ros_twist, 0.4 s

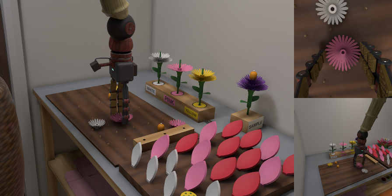R 542 -85 36, 0 0 -100, 51 86 0, 68. Camera -208 -734 489, 75 55 -37, 60 -80 3

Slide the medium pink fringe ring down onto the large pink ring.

twist: {linear: {x: 0.084, y: -0.010, z: 0.142}, angular: {x: 0.00, y: 0.00, z: 0.07}}
gripper: {position: 0.066}
